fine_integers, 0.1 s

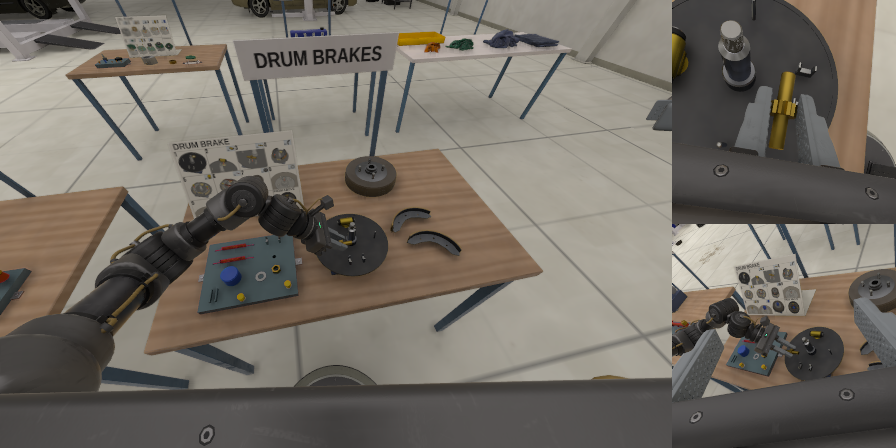R 344 -341 540, 70 65 -29, 61 -76 -23, 110. L 486 -23 112, 12 -68 -72, -98 -18 0, 21. Base. Head -1 51. Camera 126 -2 643, 63 -1 -78, -2 -100 0
34428,-34097,53952,-20811,-5374,-13980,11000,48609,-2331,11249,19504,-16317,7810,2140,0,0,0,-198,8915

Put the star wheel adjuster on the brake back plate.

34418,-34096,53953,-20805,-5377,-13982,11000,47160,-6241,10219,19516,-16300,7826,0,17,0,5,-205,8916
